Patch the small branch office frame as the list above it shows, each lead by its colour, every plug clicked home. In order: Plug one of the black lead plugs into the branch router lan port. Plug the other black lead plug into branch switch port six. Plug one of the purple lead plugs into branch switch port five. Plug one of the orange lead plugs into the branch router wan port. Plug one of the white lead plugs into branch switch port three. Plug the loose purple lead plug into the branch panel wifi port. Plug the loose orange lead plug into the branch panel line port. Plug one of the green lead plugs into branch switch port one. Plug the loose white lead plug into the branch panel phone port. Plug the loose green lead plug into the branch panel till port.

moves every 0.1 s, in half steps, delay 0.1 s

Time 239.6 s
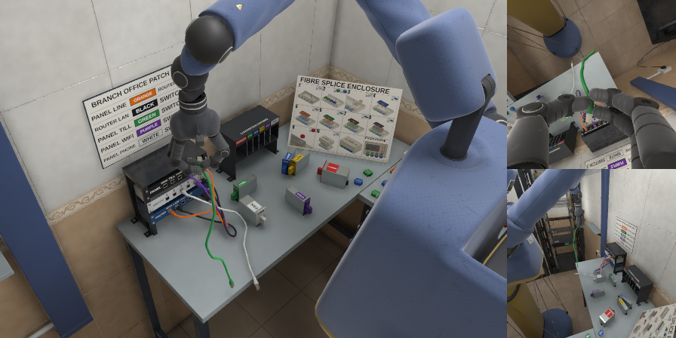C542 R464682451500600500402500482000t500487659i515506661m485513661e547569519

hold
hold
hold
hold
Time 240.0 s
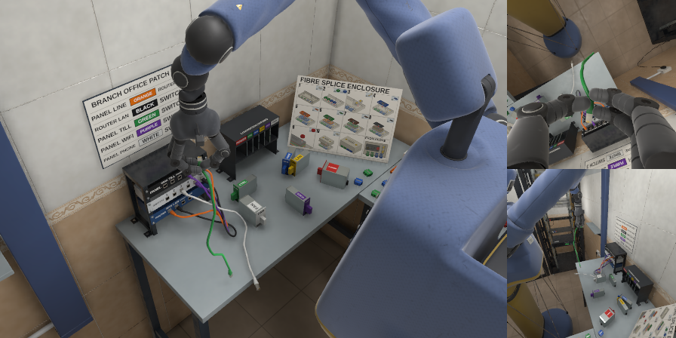C542 R464682451500600500402500482000t500487659i515506661m485513661e547569519

hold
hold
hold
hold
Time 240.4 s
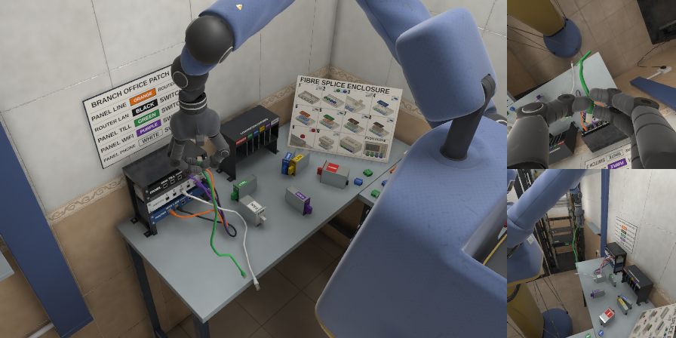C542 R464682451500600500402500482000t500487659i515506661m485513661e547569519

hold
hold
hold
hold
